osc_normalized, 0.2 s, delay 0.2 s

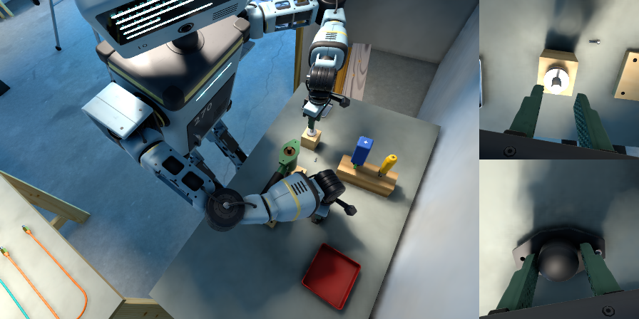R 553 -46 789, 1 2 -100, 14 -99 -2, 48. L 393 206 911, -1 -1 -100, -8 -100 1, 36. Base. Camera 594 -385 1673, -40 35 -85, 82 56 -15

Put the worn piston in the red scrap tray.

[-0.015, 0.004, 0.198, 0.000, 0.000, 0.000, 0.12, 0.000, 0.000, 0.000, 0.000, 0.000, 0.000, 0.35, 0.000, 0.000, 0.000]
